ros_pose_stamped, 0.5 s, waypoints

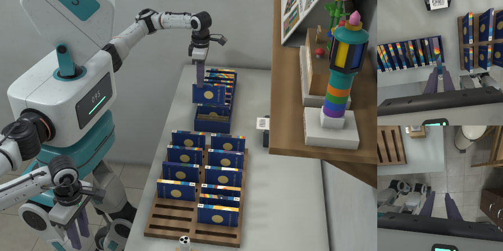R 269 -350 181, 0 0 -100, 0 -100 0, 32. L 333 441 224, 0 -1 -100, 21 -98 1, 14. Base. Camera 841 -971 1191, -29 73 -62, 93 36 -1
right_pose: {position: {x: 0.2695, y: -0.3496, z: 0.1810}, orientation: {x: -1.000, y: 0.001, z: 0.000, w: 0.000}}
right_gripper: {position: 0.0321}
left_pose: {position: {x: 0.3331, y: 0.4409, z: 0.2237}, orientation: {x: 0.994, y: 0.105, z: -0.001, w: 0.007}}
left_gripper: {position: 0.0141}
base: {forward: 0.0000, left: 0.0000, turn_left: 0.000}

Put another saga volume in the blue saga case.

right_pose: {position: {x: 0.2695, y: -0.3497, z: 0.1809}, orientation: {x: -1.000, y: 0.000, z: 0.000, w: 0.000}}
left_pose: {position: {x: 0.3251, y: 0.5409, z: 0.2154}, orientation: {x: 0.994, y: 0.105, z: 0.000, w: 0.002}}
left_gripper: {position: 0.0001}
